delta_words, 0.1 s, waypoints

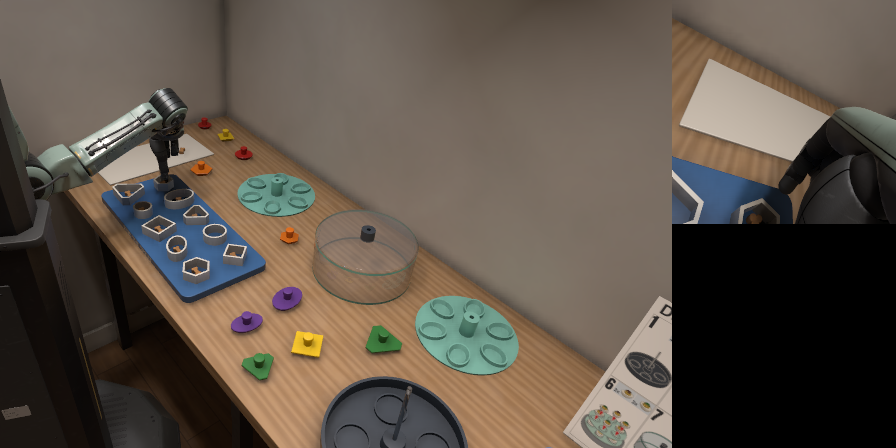R -403 733 1226, 0 100 1, -36 -1 93, 25, tips 19 26 149, 20 86 150, 8 53 83, -13 48 76. Base. Camera 812, 6 58 81, 99 -10 0

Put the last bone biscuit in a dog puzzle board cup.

R left 3 up 5 away 78 ccw 1 close 1t500500500i500500500m500500503r500500504 B500500500
